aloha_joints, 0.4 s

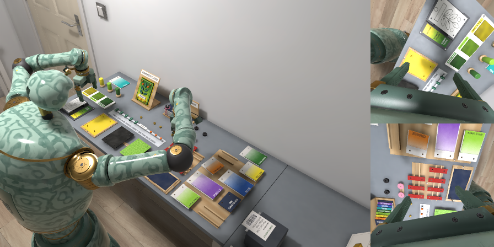R joints 123 52 -99 99 -117 117 -102, 529 -283 169, -1 -1 -100, -94 -34 1, 110. L joints 114 65 -85 118 143 -125 28, 454 302 161, 1 1 -100, 94 34 1, 110. Torso joints 209. Base. Camera -170 -921 1096, 56 49 -67, 66 -75 0
[1.987, 1.134, -1.483, 2.055, 2.499, -2.178, 0.482, 1.00, 2.149, 0.903, -1.724, 1.723, -2.036, 2.036, -1.785, 1.00, 0.209, 0.000, 0.000, 0.000]

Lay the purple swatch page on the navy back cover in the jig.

[1.985, 1.133, -1.484, 2.052, 2.499, -2.178, 0.480, 1.00, 2.148, 0.902, -1.725, 1.720, -2.036, 2.035, -1.785, 1.00, 0.209, 0.031, 0.026, -0.130]
